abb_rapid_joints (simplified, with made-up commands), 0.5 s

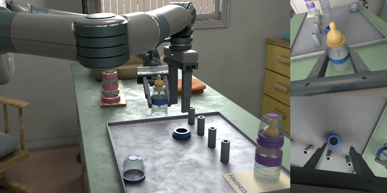R joints 88 52 -84 100 89 -94 -138, 614 -337 104, 0 0 -100, -10 100 0, 67. L joints 80 18 -100 83 138 -33 111, 609 -164 51, -13 -86 -50, -99 15 0, 56. Torso joints 610. Base. Camera 259 -1221 442, 26 91 -31, 96 -28 -2
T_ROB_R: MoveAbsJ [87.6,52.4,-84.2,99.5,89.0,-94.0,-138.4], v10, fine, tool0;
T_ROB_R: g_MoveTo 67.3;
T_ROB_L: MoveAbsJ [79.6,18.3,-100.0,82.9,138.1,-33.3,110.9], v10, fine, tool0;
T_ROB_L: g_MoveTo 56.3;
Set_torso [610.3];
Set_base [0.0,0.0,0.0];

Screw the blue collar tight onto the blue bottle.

T_ROB_R: MoveAbsJ [82.6,53.9,-85.8,98.1,85.2,-89.0,-147.4], v150, fine, tool0;
T_ROB_L: MoveAbsJ [79.7,18.4,-100.0,83.0,138.1,-33.2,110.9], v10, fine, tool0;
T_ROB_L: g_MoveTo 49.6;
